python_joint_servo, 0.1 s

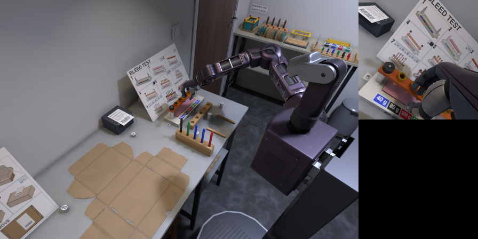R joints 112 28 -120 95 -108 49 -113, 587 -59 156, 1 0 -100, 98 19 1, 20, tips 13 23 104, 21 56 105, 5 55 105, -9 34 55, -18 33 50. Torso joints 711. Base. Camera -57 574 843, 54 -49 -69, -65 -76 3
arm.servo_j([1.950, 0.496, -2.092, 1.661, -1.885, 0.856, -1.977])
arm.gripper.move(0.020)
arm.move_thumb(0.013, 0.023, 0.104)
arm.move_index(0.021, 0.056, 0.105)
arm.move_middle(0.005, 0.055, 0.105)
arm.move_ring(-0.009, 0.034, 0.055)
arm.move_little(-0.018, 0.033, 0.050)
torso.move(0.711)
base.move(0.000, 0.000, 0.000)

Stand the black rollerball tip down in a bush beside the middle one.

arm.servo_j([1.978, 0.427, -2.062, 1.770, -1.918, 0.918, -1.837])
arm.gripper.move(0.021)
arm.move_index(0.020, 0.055, 0.105)
arm.move_middle(0.005, 0.056, 0.105)
